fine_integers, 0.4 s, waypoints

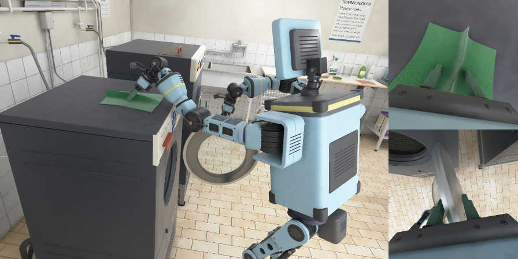R 544 5 1022, 16 22 -96, 75 -66 -2, 40. L 664 519 1218, 38 50 -78, 81 -59 2, 52. Camera -442 1031 1641, 69 -58 -44, -61 -79 8
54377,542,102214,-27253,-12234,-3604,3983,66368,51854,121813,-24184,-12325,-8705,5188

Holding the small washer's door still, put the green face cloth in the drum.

54417,527,102290,-27245,-12065,-3608,8,66468,51867,121349,-24236,-12357,-8635,4588
